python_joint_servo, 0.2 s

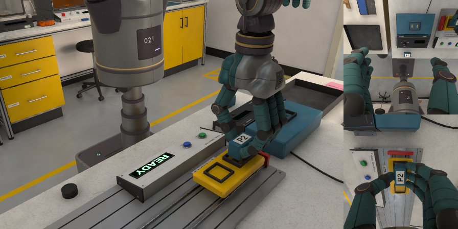R joints 5 68 -13 52 -9 57 -6, 891 -332 120, 1 0 -100, 100 2 1, 35, tips 0 -34 231, 37 29 234, 0 29 234, -37 28 234. L joints -23 41 -12 82 -13 63 110, 751 55 396, 0 0 -100, 0 -100 0, 202, tips 0 120 232, 37 -117 234, 0 -117 234, -37 -117 234. Torso joints 266. Camera 1235 -946 558, -62 63 -47, 72 70 -1
right.servo_j([0.081, 1.189, -0.233, 0.901, -0.158, 0.995, -0.100])
right.gripper.move(0.035)
right.move_thumb(0.000, -0.034, 0.231)
right.move_index(0.037, 0.029, 0.234)
right.move_middle(0.000, 0.029, 0.234)
right.move_ring(-0.037, 0.028, 0.234)
left.servo_j([-0.400, 0.723, -0.204, 1.430, -0.233, 1.093, 1.928])
left.gripper.move(0.202)
left.move_thumb(0.000, 0.120, 0.232)
left.move_index(0.037, -0.117, 0.234)
left.move_middle(0.000, -0.117, 0.234)
left.move_ring(-0.037, -0.117, 0.234)
torso.move(0.266)

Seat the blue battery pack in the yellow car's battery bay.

right.servo_j([0.083, 1.195, -0.233, 0.900, -0.158, 0.989, -0.100])
right.gripper.move(0.020)
right.move_thumb(0.000, -0.020, 0.227)
right.move_index(0.037, 0.021, 0.232)
right.move_middle(0.000, 0.022, 0.232)
right.move_ring(-0.037, 0.021, 0.232)
